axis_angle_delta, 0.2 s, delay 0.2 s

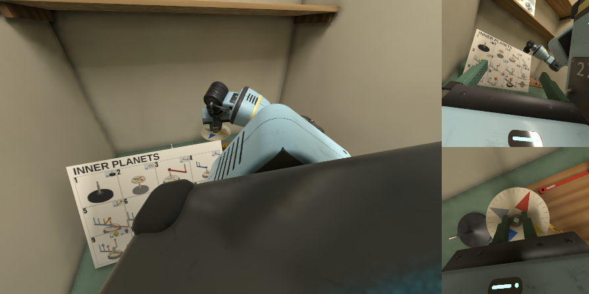R 258 -713 186, 13 -46 -88, -95 -32 3, 26. L 290 -2 181, 15 -94 29, -98 -11 18, 110. Base. Head -80 37. Camera 118 -86 552, 14 -79 -60, -98 -18 0

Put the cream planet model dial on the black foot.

right position: 8.5 3.1 0.1; rotation: -0.03 -0.02 -1.00 17.4; gripper: 0.1
left position: 0.0 0.0 0.0
base: 0.0 0.0 0.0
